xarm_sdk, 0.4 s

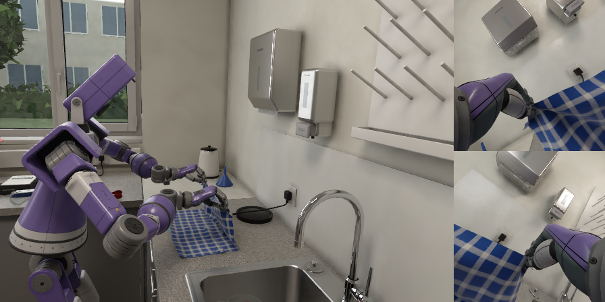R 545 -120 1083, 78 0 -62, 62 0 78, 0, tips 13 42 125, 22 49 125, 3 48 126, -12 47 121. L 541 236 1079, 78 0 -62, -62 0 -78, 0, tips 15 -41 125, 22 -52 126, 8 -48 126, -13 -47 122. Camera 220 -1231 1524, 28 94 -19, 96 -28 4
right.set_servo_cartesian([545.4, -119.6, 1083.0, 128.6, -0.2, 89.8])
right.set_gripper_position(0)
right.move_thumb(12.6, 42.4, 124.5)
right.move_index(21.8, 48.5, 125.1)
right.move_middle(3.5, 48.1, 125.9)
right.move_ring(-12.4, 47.1, 121.4)
left.set_servo_cartesian([541.3, 236.2, 1078.8, -128.3, -0.1, -90.0])
left.set_gripper_position(0)
left.move_thumb(15.2, -41.0, 124.9)
left.move_index(21.7, -51.8, 126.0)
left.move_middle(7.8, -48.3, 125.9)
left.move_ring(-12.8, -47.3, 121.6)

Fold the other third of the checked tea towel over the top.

right.set_servo_cartesian([513.2, -120.2, 1056.7, 130.5, 0.0, 90.0])
right.set_gripper_position(4)
right.move_thumb(19.0, 74.9, 108.5)
right.move_index(18.5, 30.1, 116.2)
right.move_middle(5.1, 37.2, 119.7)
right.move_ring(-12.4, 47.3, 121.4)
left.set_servo_cartesian([512.2, 236.1, 1054.8, -130.1, 0.0, -90.0])
left.move_thumb(19.3, -74.6, 107.6)
left.move_index(19.0, -32.0, 116.4)
left.move_middle(4.6, -37.7, 119.9)
